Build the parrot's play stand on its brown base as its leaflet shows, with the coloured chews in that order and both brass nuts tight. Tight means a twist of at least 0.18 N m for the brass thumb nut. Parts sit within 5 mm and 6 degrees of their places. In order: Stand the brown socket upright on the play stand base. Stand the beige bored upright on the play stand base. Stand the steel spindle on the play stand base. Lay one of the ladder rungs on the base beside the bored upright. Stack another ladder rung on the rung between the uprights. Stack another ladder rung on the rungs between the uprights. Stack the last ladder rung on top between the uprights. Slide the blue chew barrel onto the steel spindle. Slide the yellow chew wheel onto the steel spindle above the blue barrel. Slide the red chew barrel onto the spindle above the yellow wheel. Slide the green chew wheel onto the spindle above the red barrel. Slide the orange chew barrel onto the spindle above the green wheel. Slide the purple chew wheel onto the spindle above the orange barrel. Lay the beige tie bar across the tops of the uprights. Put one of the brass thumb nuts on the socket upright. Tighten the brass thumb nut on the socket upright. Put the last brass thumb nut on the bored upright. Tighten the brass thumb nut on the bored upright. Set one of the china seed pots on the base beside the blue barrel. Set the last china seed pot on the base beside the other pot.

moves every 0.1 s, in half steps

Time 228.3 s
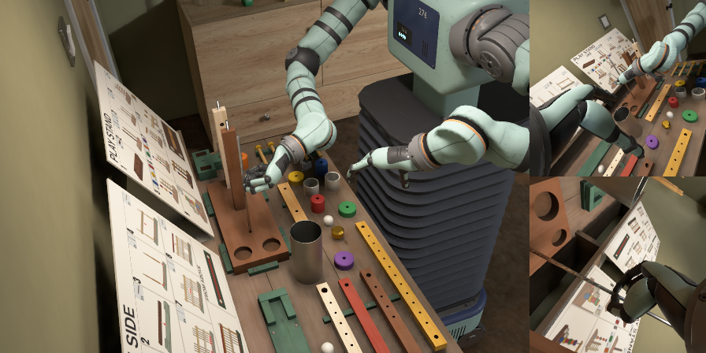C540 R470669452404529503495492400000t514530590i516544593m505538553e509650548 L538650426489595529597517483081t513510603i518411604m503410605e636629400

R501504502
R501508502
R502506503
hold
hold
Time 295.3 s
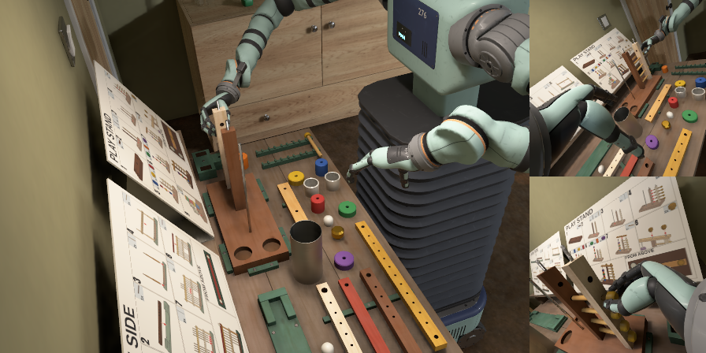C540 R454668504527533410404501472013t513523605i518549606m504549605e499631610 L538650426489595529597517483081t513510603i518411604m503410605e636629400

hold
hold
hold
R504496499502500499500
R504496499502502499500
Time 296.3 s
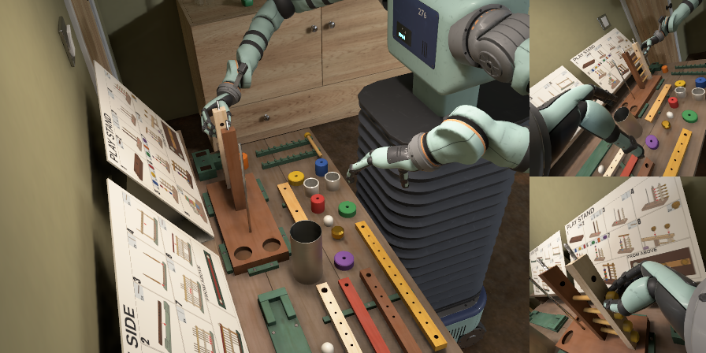C540 R455668502527534410404501472013t513523605i518549606m504549605e499632610 L538650426489595529597516483081t513510603i518411604m503410605e636629400

R503496501
hold
hold
Rt501506498i499495498
R503498501t500502500i500498500m500499500
Rt500499500i500501500m500501500
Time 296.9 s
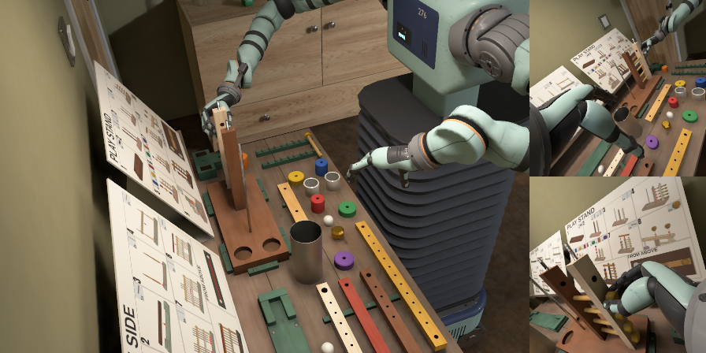C540 R455668502527534410404501472015t513522605i518549606m504550605e499633610 L538650426489595529597516483081t513510603i518411604m503410605e636629400

R501496502t500499500i500501500m500502500
Rt500499500i500502500m500502500
Rt500498500i500503500m500503500
Rt500495500i500507500m500507500
R502498506t500496500i500509499m500507500
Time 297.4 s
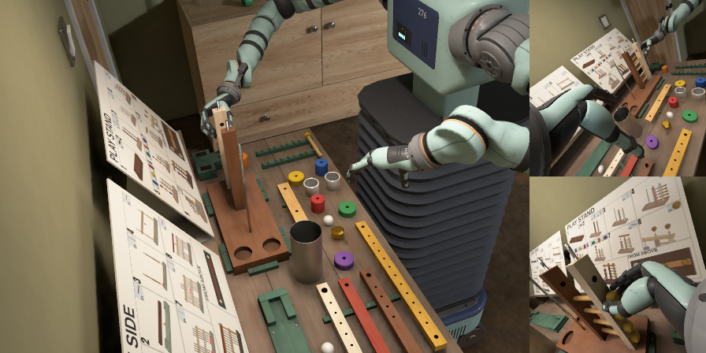C540 R455668502527534410404501472024t513518605i518555606m504555605e499633610 L538650426489595529597517483081t513510603i518411604m503410605e636629400

R497498517501500502500t500499500
R494496523504500502500t500501500
R487496516512498504500t500502500i500501500m500501500
R483496507521498505500
R483494500524498508500
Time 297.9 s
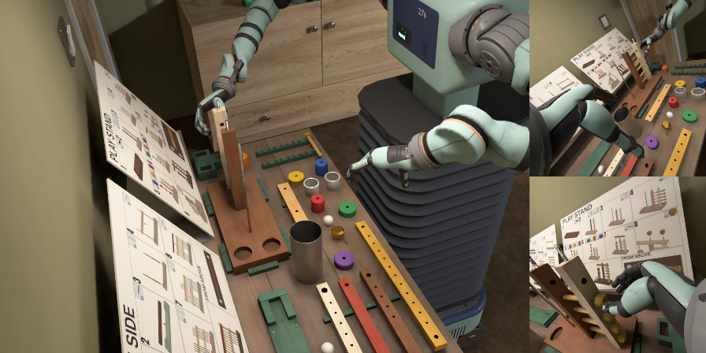C540 R451668506526544414404500471028t513519605i518560605m504559605e497625610 L538650426489595529597516483081t513510603i518411604m503410605e636629400

R487494492524498508500
R495494489515498504500
R503494486
R504496492
hold
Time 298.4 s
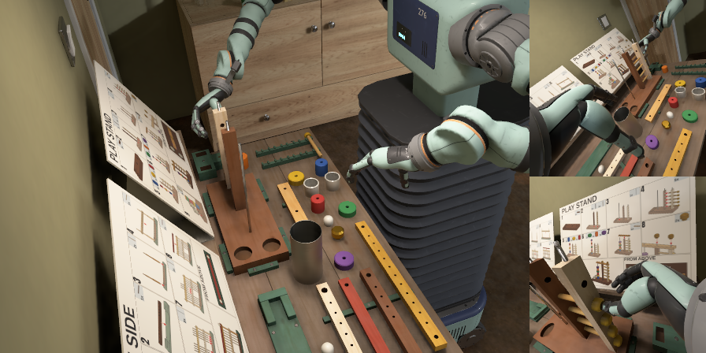C540 R450668503526553419405500470027t513519605i518560605m504559605e494619606 L538650426489595529597517483081t513510603i518411604m503410605e636629400

hold
R500498522
R502502539
R517508544
R536516543
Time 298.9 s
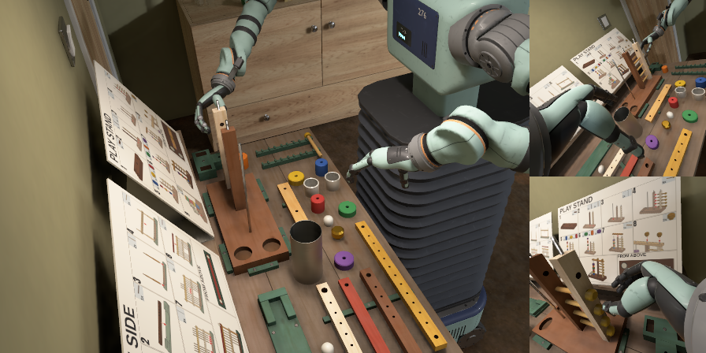C540 R451669509525553419405500470027t513519605i518560605m504559605e496618611 L538650426489595529597517483081t513510603i518411604m503410605e636629400

R554526548497500499500
R567532553
R575534558494500499500
R577536561
R577536561
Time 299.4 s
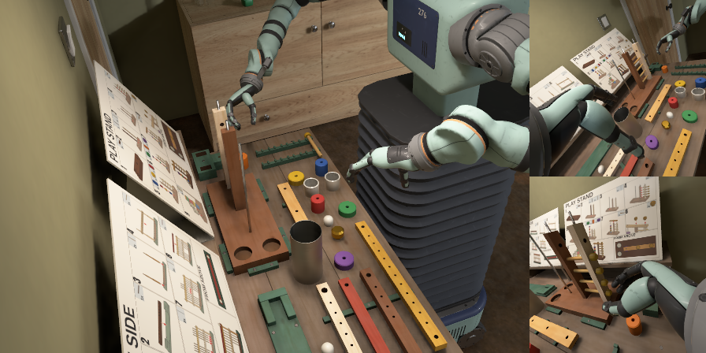C540 R471679526525551418404500471027t513519605i518560605m504559605e512632628 L538650426489595529597517483081t513510603i518411604m503410605e636629400

R578536558496500498500
R578536556494500499500
R578538558496498501500
R576538560496498498500
R578538558496500498500
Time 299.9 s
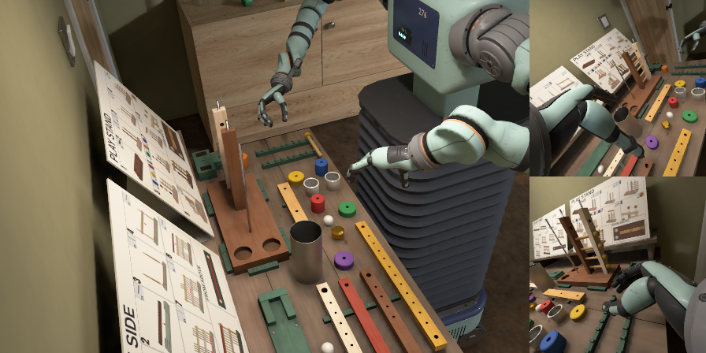C540 R491690542526548416404500471027t513519605i518560605m504559605e532637642 L538650426489595529597517483081t513510603i518411604m503410605e636629400

R577536557
R572534553497498499500
R559534545496498498500
R546534536
R529538521
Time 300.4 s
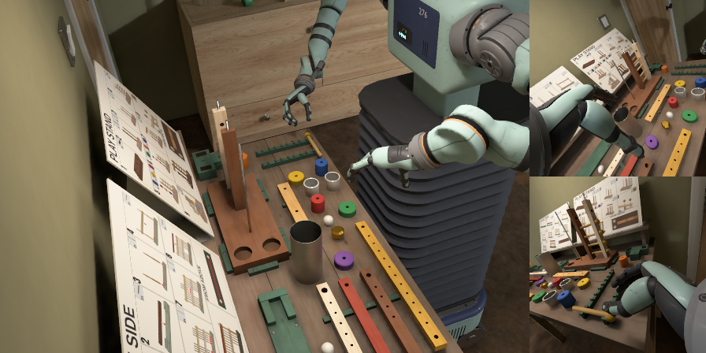C540 R508700554526546415404500471027t513519605i518560605m504559605e547637648 L538650426489595529597517483081t513510603i518411604m503410605e636629400

R514540510
R507526503
R503506501500500500500
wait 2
R501498502
hold
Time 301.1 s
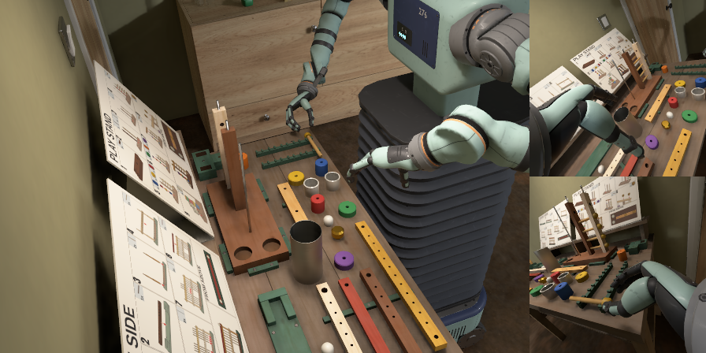C540 R509705555526545415404500470027t513519605i518560605m504559605e548640647 L538650426489595529597517483081t513510603i518411604m503410605e636629400

hold
hold
R501504494
R504510488
R504512485
R504512488
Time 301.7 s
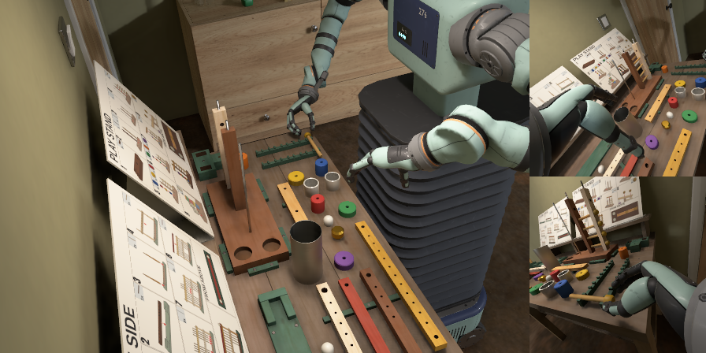C540 R509707553527545415405500470027t513519605i518560605m504559605e549643646 L538650426489595529597517483081t513510603i518411604m503410605e636629400

R504514488
R504512488
R504506492
R502500499
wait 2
R500498500t500504500i499497500m500497500
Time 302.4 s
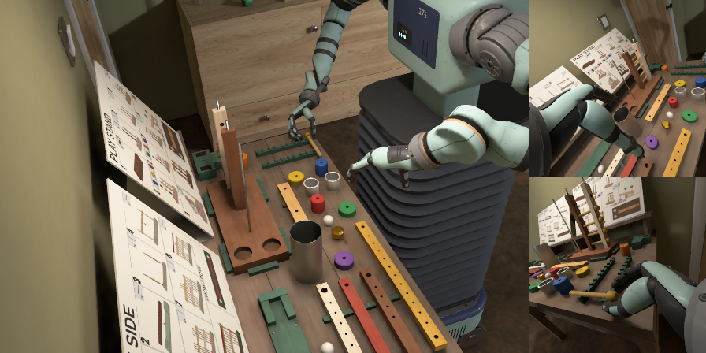C540 R510710551526545415404500470027t513519605i518559605m504559605e549646644 L538650426489595529597517483081t513510603i518411604m503410605e636629400

R502498499t500506500i499495500m500495500
R502498499t500506500i500495500m500495500
Rt500505500i500494500m500495500
Rt499505500i500494500m500495500
Rt499500500i500496500m500495500
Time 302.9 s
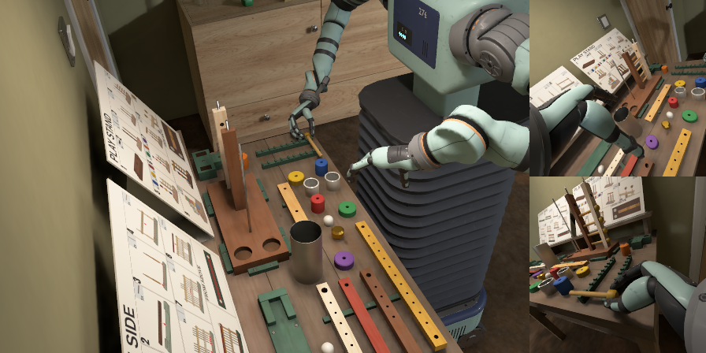C540 R510710550526545415404500470015t513525605i518553606m504552606e549646644 L538650426489595529597517483081t513510603i518411604m503410605e636629400

Rt500505498i500498499m500499499
Rt501510497i500496498m500499499
Rt501514495i500494497m500498498
Rt501512497
Ri499493498
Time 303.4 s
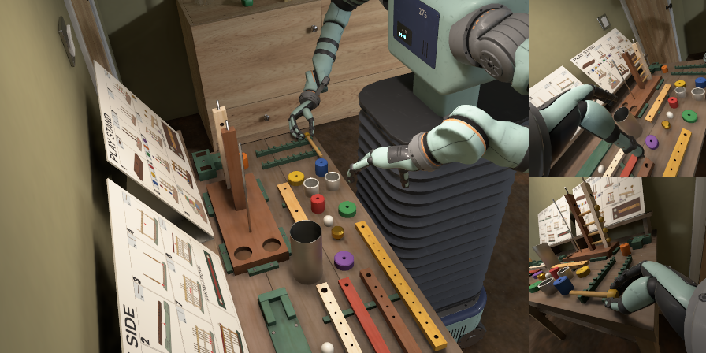C540 R510710550526545415404500470013t513527604i518552605m503552605e549646644 L538650426489595529597517483081t513510603i518411604m503410605e636629400

R500494500t501511497m500496499
R497472499498500501500
R492450498
R476442492
R458444487499500498500
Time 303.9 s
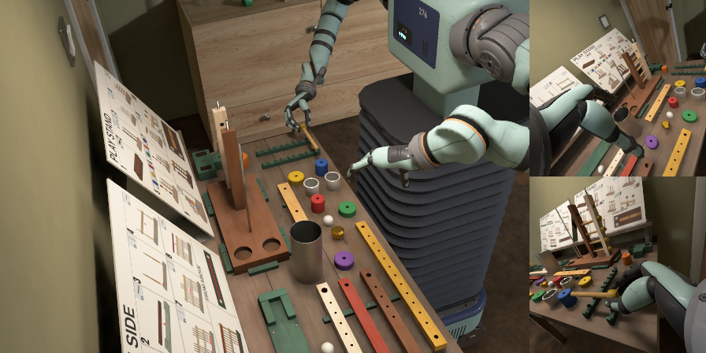C540 R506700549526545415404500470013t513527605i518553605m503552605e548642646 L538650426489595529597517483081t513510603i518411604m503410605e636629400

R436442480497500499500
R423440475497500499500
R416438472497500499500
R413438472497500499500
R414436473497500499500
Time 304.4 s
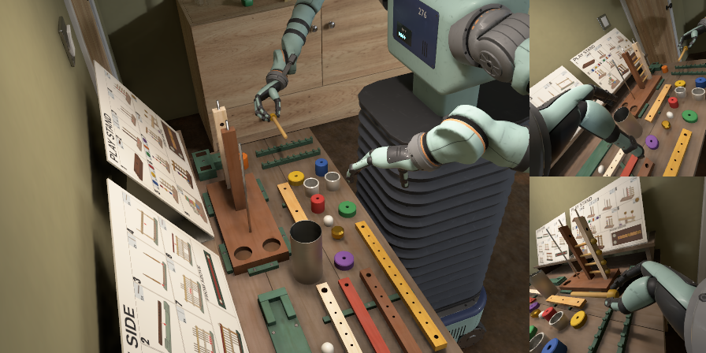C540 R484684542527543414405500470013t513527605i518553605m503552605e530633642 L538650426489595529597516483081t513510603i518411604m503410605e636629400

R414436473497500499500
R414436473497500499500
R414436473497500499500
R414436473497500499500
R416436472
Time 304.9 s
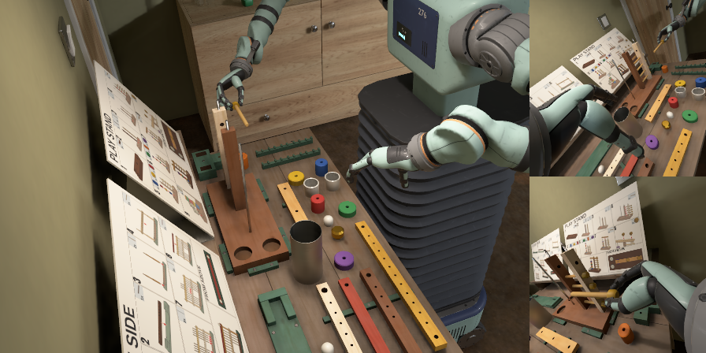C540 R460667534528540413405500470013t513527605i518553605m503552605e511618631 L538650426489595529597516483081t513510603i518411604m503410605e636629400

R423440475498502501500
R437448478
R460464476
R479478476500500500500
R493488486
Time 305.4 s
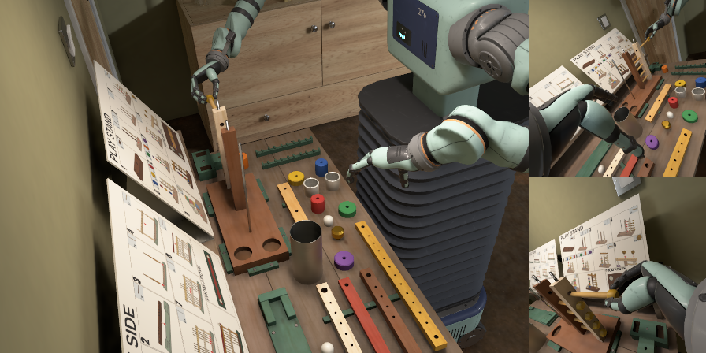C540 R447658527528539412405500470013t513527605i518553605m503552605e501609621 L538650426489595529597516483081t513510603i518411604m503410605e636629400

hold
hold
hold
hold
R508496497503504501500
R513494494504506502500
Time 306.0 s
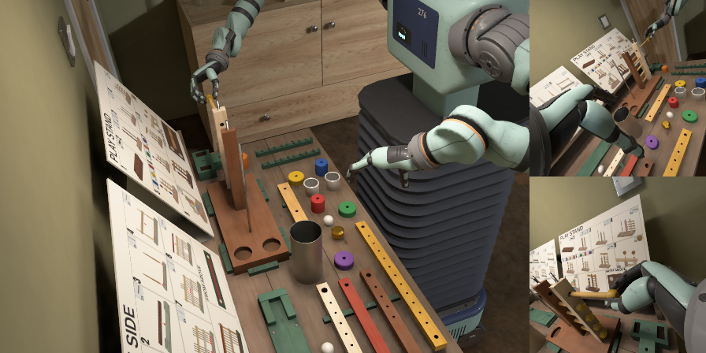C540 R448657527527540412404500471013t513527605i518553605m503552605e501609622 L538650426489595529597516483081t513510603i518411604m503410605e636629400

R510494493504504502500
R506494494
R506496491
R505498489
R504498492
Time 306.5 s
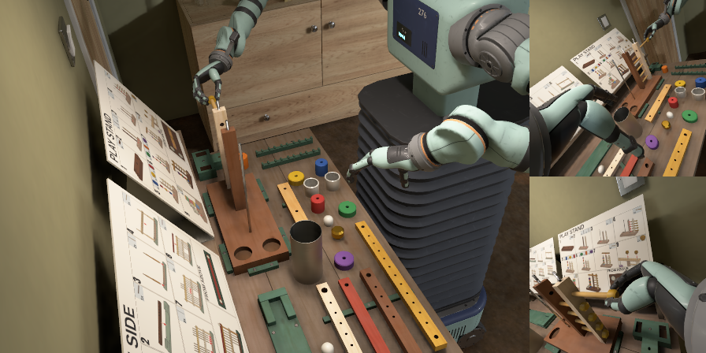C540 R449657524525542413404500473013t513527605i518553605m503552605e501610622 L538650426489595529597516483081t513510603i518411604m503410605e636629400

hold
hold
hold
R509496477
R515496451
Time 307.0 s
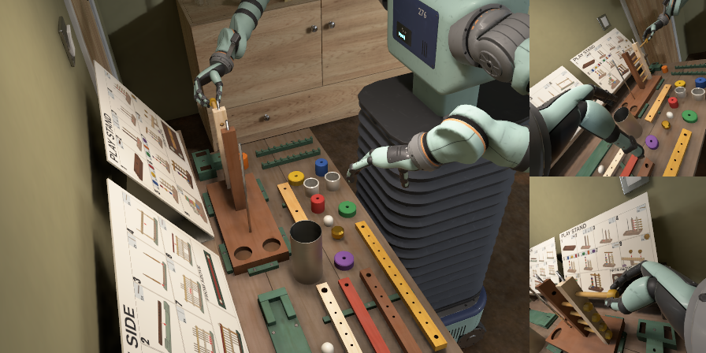C540 R451657520525542413404500473013t513527605i518553605m503552605e501612621 L538650426489595529597516483081t513510603i518411604m503410605e636629400

R519498439
R521498438
R520496441
R518496452497502499500
R511496473
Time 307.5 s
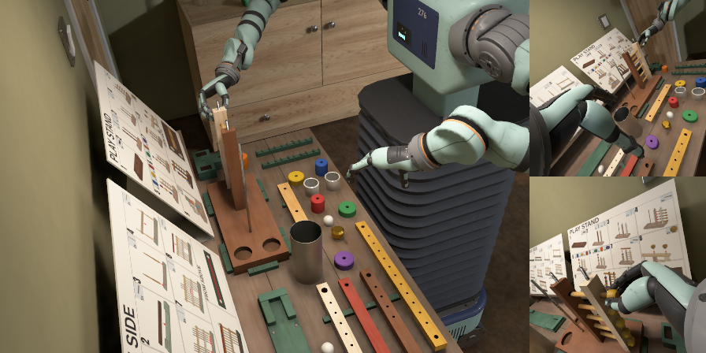C540 R455657505525541412404500473013t513527605i518553605m503552605e498621614 L538650426489595529597516483081t513510603i518411604m503410605e636629400

hold
R503496501
hold
hold
R501498502501498502500
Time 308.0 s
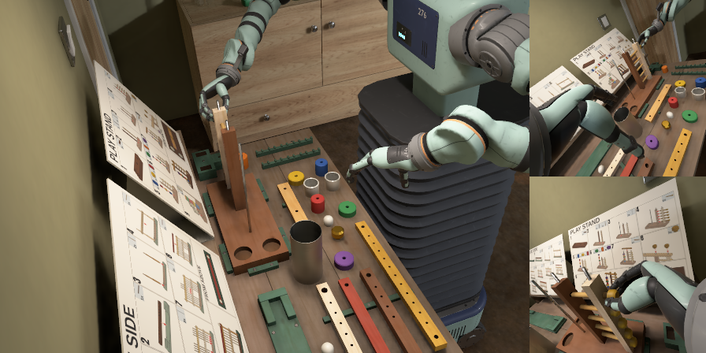C540 R455657504524541412404500473013t513527605i518553605m503552605e498623613 L538650426489595529597516483081t513510603i518411604m503410605e636629400

hold
R502496499
R504496495
R506496494
R504496495
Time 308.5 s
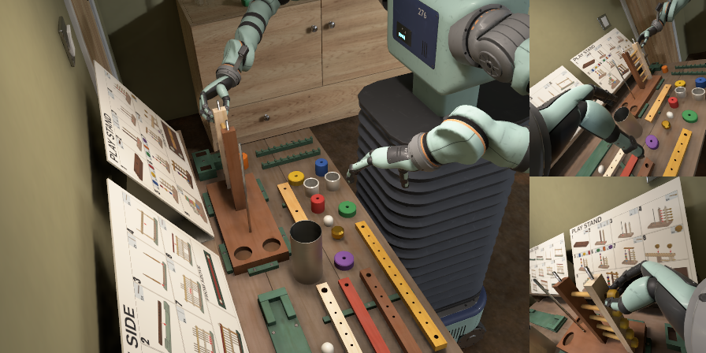C540 R456657503525542412404500473013t513527605i518553605m503552605e497623612 L538650426489595529597516483081t513510603i518411604m503410605e636629400

hold
R502498499
hold
hold
hold
Rt500506499i500496499m500498499
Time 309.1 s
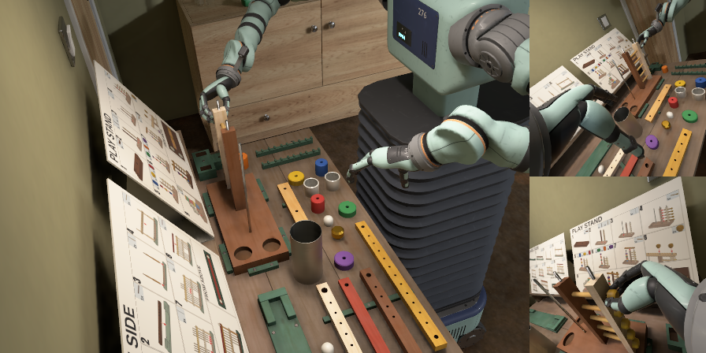C540 R456657502525542412404500473013t513526605i518553605m503552605e497623612 L538650426489595529597517483081t513510603i518411604m503410605e636629400

Rt499500500i500499500m500499500
Rt500499500i500501500m500501500
Rt500499500i500502500m500502500
Rt500498500i500503500m500503500
R503496501t500498500i500503500m500503500
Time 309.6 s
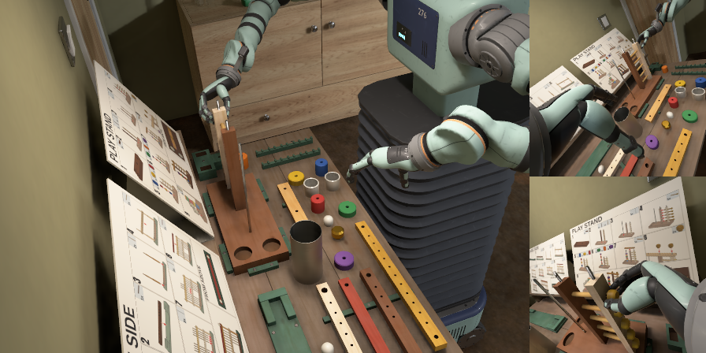C540 R456657502525542412404500473019t512524605i518555605m503555606e497623612 L538650426489595529597517483081t513510603i518411604m503410605e636629400

R502496503t500495500i500505500m500505500
R500498507
R494498516503500501500i500502500
R487496523506498501500
R478498515512498504500
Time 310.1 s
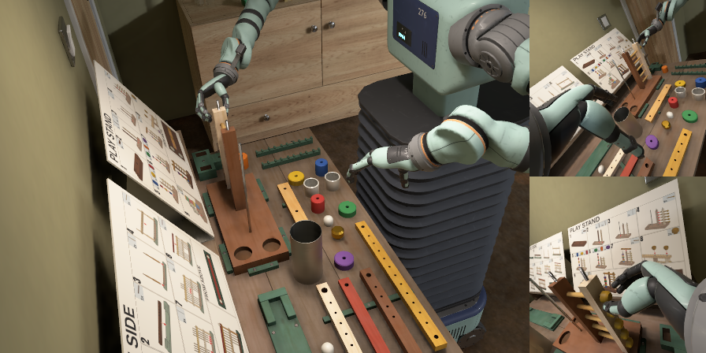C540 R453657505525544414404500472027t512520605i518559605m503559606e497619613 L538650426489595529597517483081t513510603i518411604m503410605e636629400

R473498499519498507500
R481496486515498504500
R498496482508498502500
R504496488
R503496498
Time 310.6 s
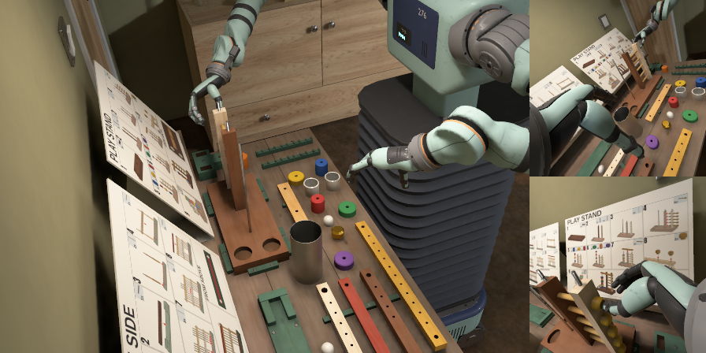C540 R450657502525553419404500470027t512519605i518559605m503559606e493610606 L538650426489595529597516483081t513510603i518411604m503410605e636629400

hold
hold
hold
R501500519500502500500t500498500i500502500m500503500
R503502534503504501500t500492500i500508500m500508500
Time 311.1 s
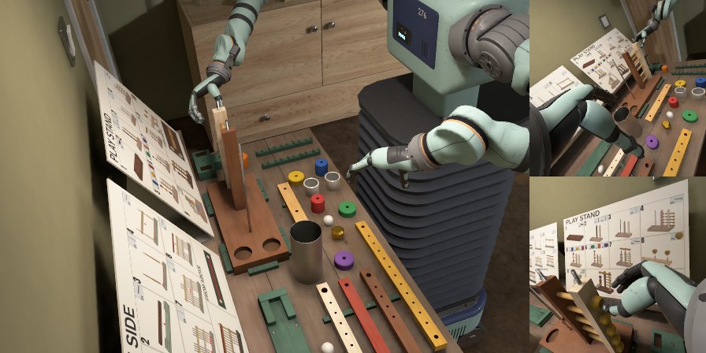C540 R450658505524553419404500472029t512518605i518560606m503561606e493610608 L538650426489595529597516483081t513510603i518411604m503410605e636629400

R523506530504506499500t500487500i500513500m500513500e516512530
R547514519507510500500e520532533
R571522512512518499500e525552534
R586528510516522499500
R595530508516522499500
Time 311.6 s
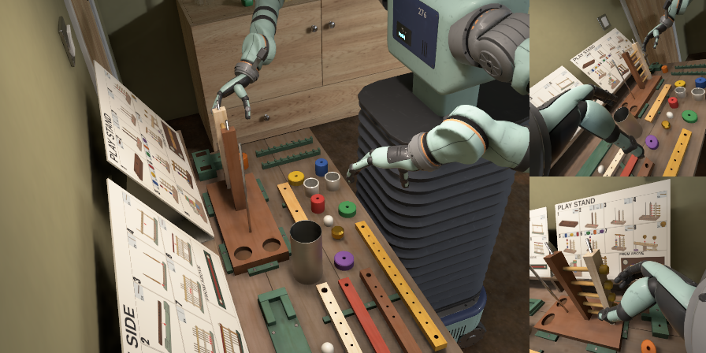C540 R466664510513562422401503486053t512506605i518572606m503573606e499620617 L538650426489595529597517483081t513510603i518411604m503410605e636629400

R599532508518524498500
R599534508518526498500
R597536505518526498500e518584473
R596538503521526498500e535618459
R593540502522528497500e560646443
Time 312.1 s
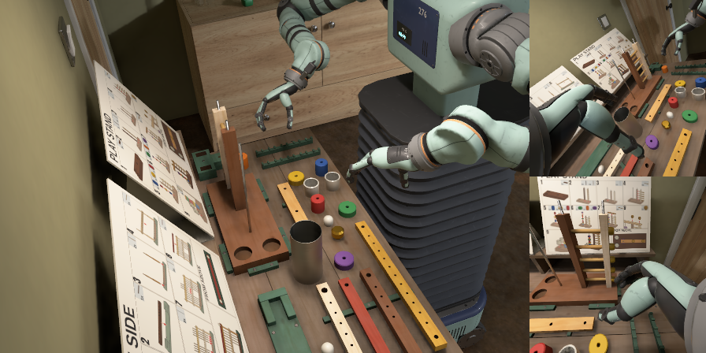C540 R492675512495574433401504512054t512506605i518572605m503573606e506642613 L538650426489595529597516483081t513510603i518411604m503410605e636629400

R587542500522530497500e589658428
R580542497522530497500e621654418
R576542495522528497500e640630415
R572544495522528497500e645598419
R563546496519526497500e633566432
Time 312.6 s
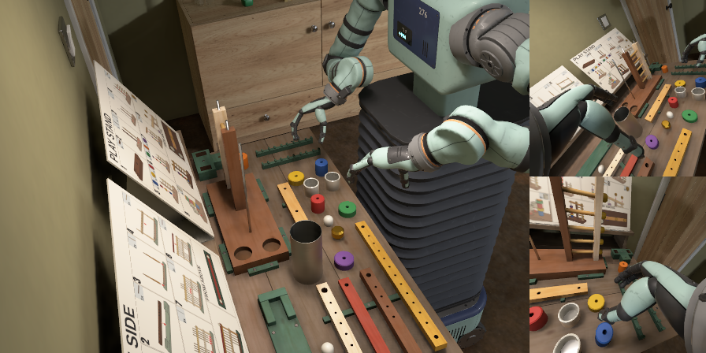C540 R511687512482586452408502539054t512506605i518572606m503573606e538678594 L538650426489595529597516483081t513510603i518411604m503410605e636629400

R553548496516520499500e610540452
R537550497510512501500e572520478
R519548499504506499500e538506499
R506530501502502499500e516502502
hold
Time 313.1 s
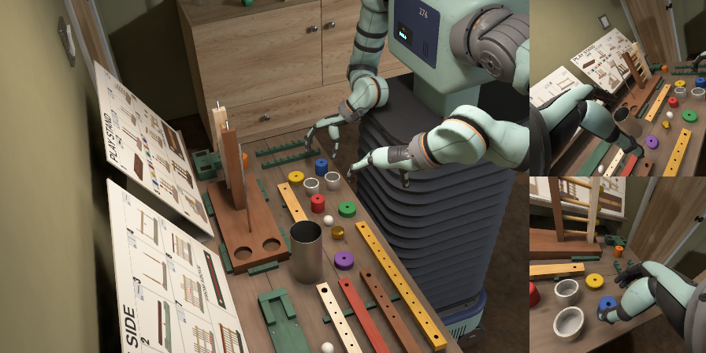C540 R518698512478589460412499547054t512506605i518572606m503573606e555683589 L538650426489595529597517483081t513510603i518411604m503410605e636629400

hold
hold
hold
R501498502e491498501
R501498502e477496501
Ri500498500m500498500e471494503
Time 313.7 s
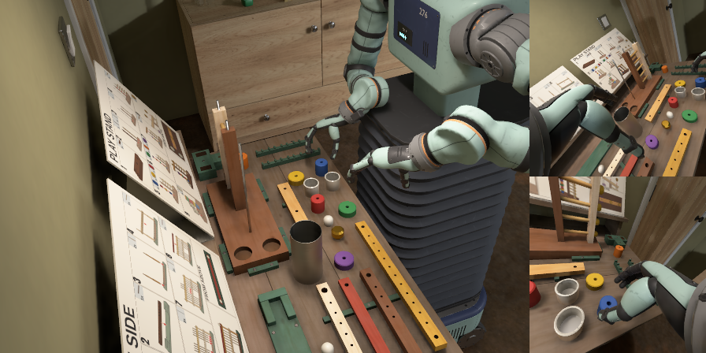C540 R518698511478589460412499547054t512506605i518572605m503573606e553683589 L538650426489595529597517483081t513510603i518411604m503410605e636629400

R500508500t500503500i500496500m500495500
R500522500i500496500e503500505
R501526502i500495500m500495500
R501526502t500503500i500495500m500495500
R501526502499500498500i500495500m500494500
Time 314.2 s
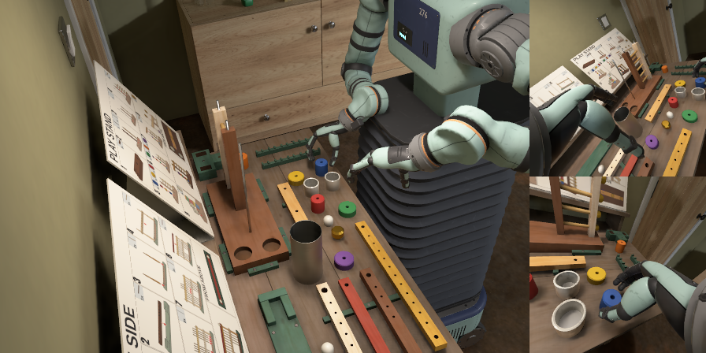C540 R518705511478589460412499547043t513510605i518565606m503565606e551683590 L538650426489595529597517483081t513510603i518411604m503410605e636629400

R501524502t500503500i500495500m500494500
R501516502t500503500i500495500m500494500
R501504502t500504500i500494500m500494500
Rt500505500i500494500m500494500
Rt500505500i500494500m500494500
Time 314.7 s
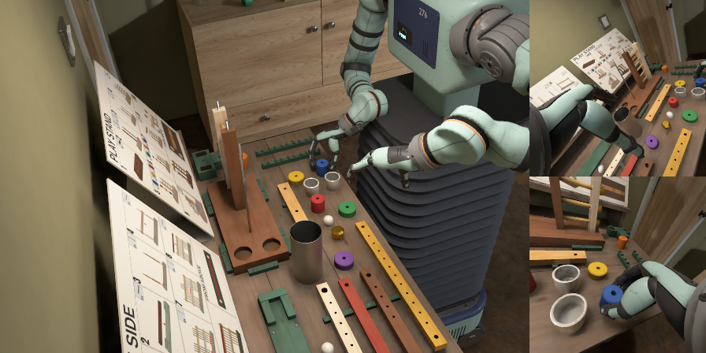C540 R518708511479589460412500547031t513514605i518558606m503557606e551682591 L538650426489595529597517483081t513510603i518411604m503410605e636629400

Rt500502500i500494500m500494500
Rt500504499i500498499m500498499
Rt500509498i500497498m501498498
Rt501514497i500495498m501498498
Ri500493498m500496498
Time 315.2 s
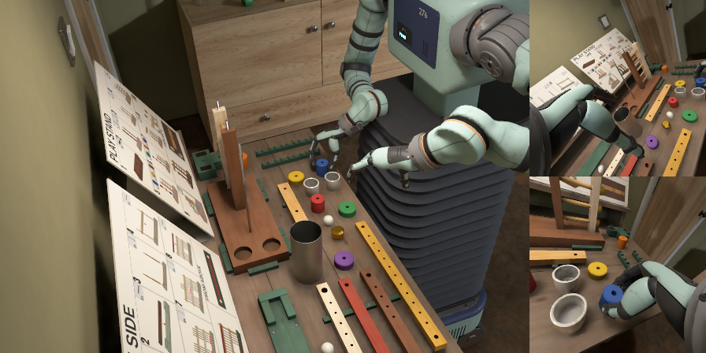C540 R518708511479589460412500547027t513516604i518556605m504556605e551682591 L538650426489595529597517483081t513510603i518411604m503410605e636629400

R501494502
R500474500
R498450501e509504484
R493432493e509504467
R483422482e510506447
